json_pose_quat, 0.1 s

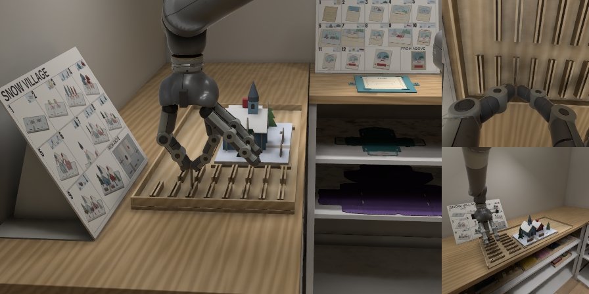R 678 245 83, 0 0 -100, -100 5 0, 0, tips 0 -12 176, 30 124 157, 0 10 178, -30 124 157. Base. Camera 524 1552 531, 7 -95 -31, -100 -7 -2
{"arm": {"position": [0.678, 0.245, 0.083], "rotation": [0.001, -0.688, 0.725, 0.000], "gripper": 0.000, "thumb": [0.000, -0.012, 0.176], "index": [0.030, 0.124, 0.157], "middle": [0.000, 0.010, 0.178], "ring": [-0.030, 0.124, 0.157]}, "base": [0.000, 0.000, 0.000]}

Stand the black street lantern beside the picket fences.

{"arm": {"position": [0.677, 0.243, 0.104], "thumb": [0.000, 0.015, 0.159], "index": [0.030, 0.117, 0.163], "middle": [0.000, -0.032, 0.149], "ring": [-0.030, 0.118, 0.163]}}
